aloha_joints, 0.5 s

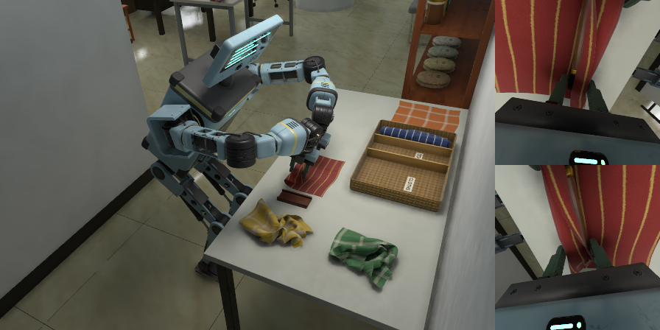R joints 135 20 -105 92 112 -83 -22, 489 -61 831, -21 0 -98, 98 0 -21, 46. L joints 134 20 -103 91 110 -85 -22, 492 62 830, -20 0 -98, -98 0 20, 36. Torso joints 298. Base. Camera 960 -1243 1825, -41 69 -60, 88 47 -7
[2.332, 0.345, -1.791, 1.593, 1.920, -1.480, -0.381, 0.33, 2.360, 0.342, -1.824, 1.602, 1.952, -1.453, -0.380, 0.42, 0.298, 0.000, 0.000, 0.000]

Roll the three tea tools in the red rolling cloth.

[2.252, 0.257, -1.756, 1.296, 2.124, -1.699, -0.555, 0.30, 2.285, 0.250, -1.805, 1.302, 2.170, -1.667, -0.562, 0.40, 0.299, 0.000, 0.000, 0.000]
